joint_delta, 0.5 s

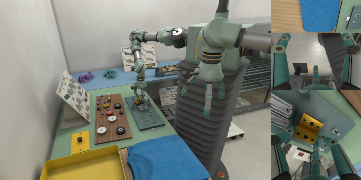R joints 53 91 -107 133 -153 64 -20, 189 -436 60, 1 -5 -100, -49 -87 4, 39, tips 0 -65 144, 7 4 146, -8 4 146. L joints 99 33 -84 112 -119 120 -50, 436 122 360, 0 0 -100, 0 -100 0, 142, tips 0 82 147, 71 -41 147, -71 -41 147. Torso joints 497. Base. Camera 971 299 674, -63 -63 -46, -69 72 -4

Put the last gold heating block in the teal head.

R489485494482491483511485t500511500i498493497m503493497 B500500500
